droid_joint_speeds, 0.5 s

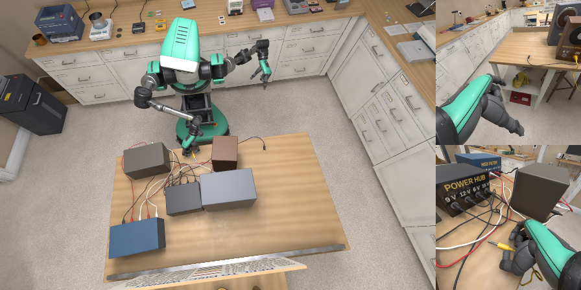R joints 134 9 -113 87 74 -89 156, 648 -13 13, 45 18 -87, 33 -94 -2, 14, tips 17 26 107, 17 68 108, 6 44 74, -10 40 66, -22 39 59. L joints 138 142 -62 133 111 -94 38, 259 448 139, 27 -41 -87, -83 -55 1, 72, tips 15 12 123, 15 -106 123, 6 -43 75, -10 -40 67, -21 -39 60. Torso joints 105. Base. Camera 1123 149 1110, -43 0 -90, 10 99 -5

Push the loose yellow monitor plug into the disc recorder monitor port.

[-0.11, -0.01, 0.03, -0.05, -0.10, -0.01, 0.00, 0.85, 0.000, 0.000, 0.000, 0.000, 0.000, 0.000, 0.000, 0.000, 0.000, 0.000, 0.000, 0.000, 0.000, 0.000, 0.000, 0.00, 0.00, 0.00, 0.00, 0.00, 0.00, 0.00, 0.25, 0.000, 0.000, 0.000, 0.000, 0.000, 0.000, 0.000, 0.000, 0.000, 0.000, 0.000, 0.000, 0.000, 0.000, 0.000, 0.000, 0.000, 0.000, 0.000]
